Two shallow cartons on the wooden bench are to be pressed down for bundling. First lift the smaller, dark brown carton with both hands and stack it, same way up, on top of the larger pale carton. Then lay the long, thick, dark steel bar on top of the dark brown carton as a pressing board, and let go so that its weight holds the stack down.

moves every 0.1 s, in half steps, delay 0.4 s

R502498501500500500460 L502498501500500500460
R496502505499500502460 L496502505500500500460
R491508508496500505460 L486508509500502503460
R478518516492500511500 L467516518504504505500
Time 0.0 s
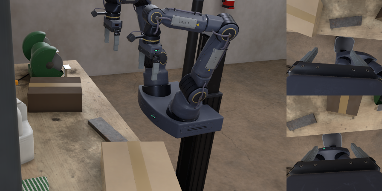C525 R475636664500600500459500591110e508587734 L517636584500600500459500591110e591588607

R466528522489500519460 L447524525505504506500
R453538530485500524460 L426534533506506509460
R444544536481500529460 L413542538506508512460
R438550541479500532460 L403548541508508513460
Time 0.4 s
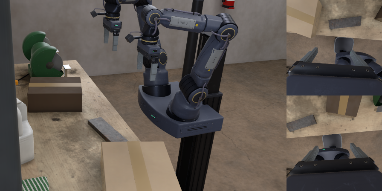C525 R474637664498600499459500591099e508587735 L515637585499600501460499591103e590588606

R436550540478500533460 L402548542508508513460
R436550540479500532466 L399548543508510516460
R436548540481500533500 L399548543508510516460
R437546538480498535500 L400548541507508515469
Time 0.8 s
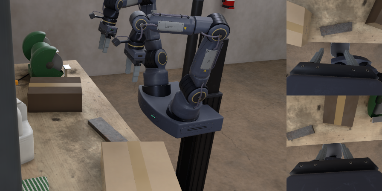C525 R463645670480597487458503591041e515587743 L499645592493600505464492593068e582588603

R437546538480498535500 L403546540507508515500
R438546541479500532500 L402546542507508515500
R438546541479500532500 L400546541507508515500
R448538534481500529500 L415540534505508514500
